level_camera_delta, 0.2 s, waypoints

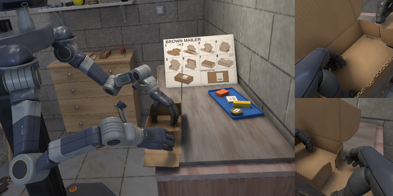R -12 508 738, 6 79 62, 100 -9 3, 79, tips 15 -1 125, 21 93 125, 4 93 125, -13 94 122, -28 95 107. L 26 533 922, -6 98 -20, -89 4 46, 63, tips 15 -7 125, 21 -86 126, 4 -86 126, -13 -86 122, -28 -88 109. Base. Camera 1390, -4 41 91, 100 9 0

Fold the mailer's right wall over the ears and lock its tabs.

R498492486502503477499t500500500i500500501m500501501r500501499l500501500 L498524500500500501486t495492500i500500500m500499502r501500500l500501500 B500500500
